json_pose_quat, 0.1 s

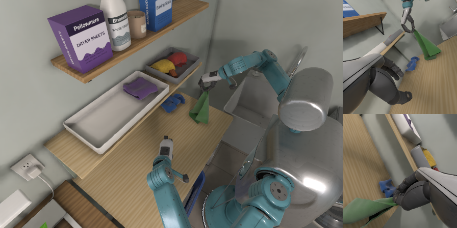R 493 -158 1128, 13 -16 -98, 93 36 6, 0, tips 18 44 122, 21 56 125, 4 55 123. L 459 246 1078, 22 -36 -91, -48 77 -42, 42, tips 15 -18 124, 21 -75 126, 4 -76 125. Base. Camera 229 590 1787, 36 -56 -75, -82 -57 3
{"right": {"position": [0.493, -0.158, 1.128], "rotation": [0.101, 0.566, 0.817, -0.030], "gripper": 0.000, "thumb": [0.018, 0.044, 0.122], "index": [0.021, 0.056, 0.125], "middle": [0.004, 0.055, 0.123]}, "left": {"position": [0.459, 0.246, 1.078], "rotation": [0.059, -0.270, 0.939, -0.207], "gripper": 0.042, "thumb": [0.015, -0.018, 0.124], "index": [0.021, -0.075, 0.126], "middle": [0.004, -0.076, 0.125]}, "base": [0.000, 0.000, 0.000]}

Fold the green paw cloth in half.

{"right": {"position": [0.489, -0.139, 1.150], "rotation": [0.095, 0.568, 0.817, -0.014], "thumb": [0.018, 0.055, 0.117], "index": [0.020, 0.045, 0.121], "middle": [0.005, 0.053, 0.122]}, "left": {"gripper": 0.043, "thumb": [0.015, -0.017, 0.124], "index": [0.021, -0.076, 0.126], "middle": [0.004, -0.076, 0.126]}}
